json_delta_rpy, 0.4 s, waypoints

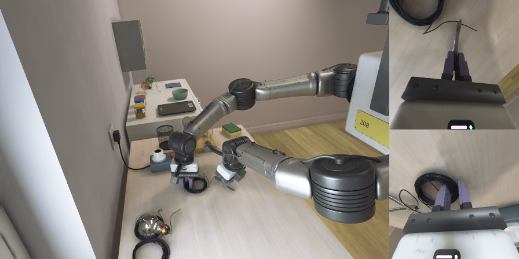R 667 -194 14, 0 0 -100, 96 -28 0, 20. L 528 -135 51, 8 -42 -90, -86 -48 15, 8. Base. Camera 722 561 605, -12 -89 -44, -98 17 -8

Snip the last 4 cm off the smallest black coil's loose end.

{"right": {"position": {"x": -2.1, "y": 0.5, "z": -0.2}, "rotation": {"roll": 0.0, "pitch": 0.1, "yaw": -0.5}, "grip": 0.18}, "left": {"position": {"x": 3.4, "y": -3.4, "z": 8.5}, "rotation": {"roll": 5.2, "pitch": 2.3, "yaw": -0.9}, "grip": 0.00}}
